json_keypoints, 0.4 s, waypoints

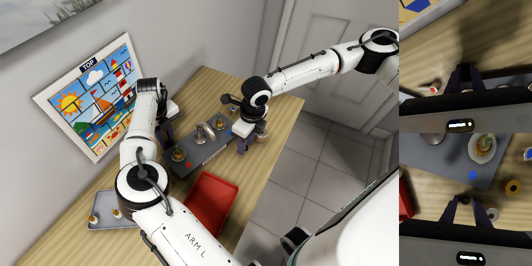R 453 -40 13, 0 0 -100, 30 -95 0, 40. L 624 179 13, 0 0 -100, 13 -99 0, 24. Base. Camera 174 281 660, 52 -28 -81, -54 -84 -6
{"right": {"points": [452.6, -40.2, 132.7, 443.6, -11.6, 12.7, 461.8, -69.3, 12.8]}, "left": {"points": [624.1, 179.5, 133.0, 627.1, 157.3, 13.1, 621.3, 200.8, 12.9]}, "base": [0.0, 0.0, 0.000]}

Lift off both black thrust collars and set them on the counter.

{"right": {"points": [452.8, -40.2, 133.0, 443.7, -11.5, 13.0, 461.9, -69.2, 13.1]}, "left": {"points": [624.0, 179.5, 133.2, 628.1, 149.4, 13.3, 620.2, 208.8, 13.1]}}
